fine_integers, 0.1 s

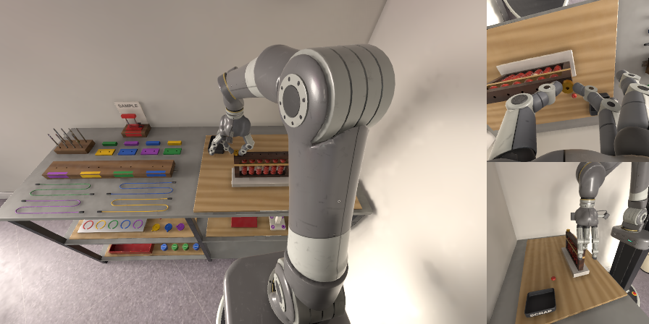R 561 91 215, 0 1 -100, 38 93 1, 18, tips 0 -22 175, 30 95 176, 0 19 178, -30 95 176. Base. Camera 16 145 774, 65 -10 -76, -15 -99 0
56112,9138,21531,-6020,-30810,-108,1834,0,-2238,17479,3034,9487,17601,0,1925,17770,-3034,9509,17615,0,0,0

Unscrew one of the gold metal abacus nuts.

56185,8857,21394,518,-31374,-96,329,0,-1280,17141,3034,9476,17610,0,163,17147,-3034,9485,17625,12,0,-4
